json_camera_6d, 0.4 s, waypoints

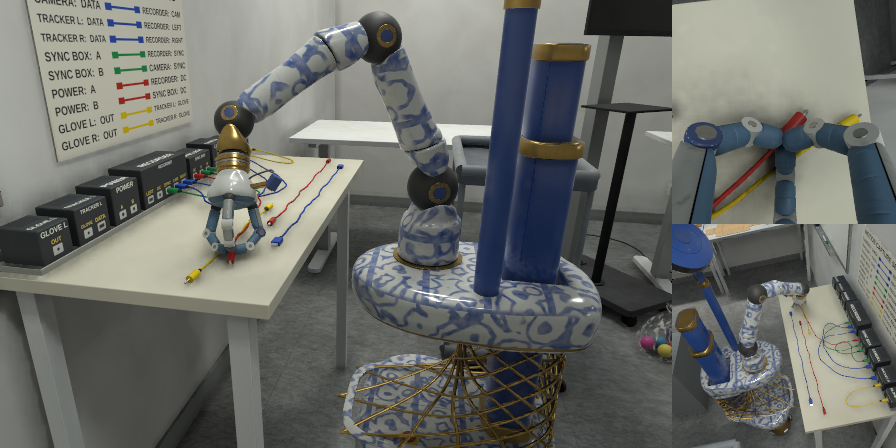R -182 52 851, 3 97 -23, -84 -10 -53, 2, tips 0 -10 133, 7 3 130, -8 6 133. Base. Camera 1156, 1 -94 -35
{"arm": {"position": [-0.182, 0.052, 0.851], "rotation": [0.537, -0.209, -0.817, -0.843, -0.097, -0.529], "gripper": 0.002, "thumb": [0.000, -0.010, 0.133], "index": [0.007, 0.003, 0.130], "middle": [-0.008, 0.006, 0.133]}, "base": [0.000, 0.000, 0.000]}

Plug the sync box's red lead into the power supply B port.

{"arm": {"position": [-0.183, 0.026, 0.842], "rotation": [0.537, -0.210, -0.817, -0.843, -0.098, -0.529], "gripper": 0.000, "thumb": [0.000, -0.006, 0.129], "index": [0.003, 0.001, 0.128], "middle": [-0.001, 0.000, 0.128]}, "base": [0.000, 0.000, 0.000]}
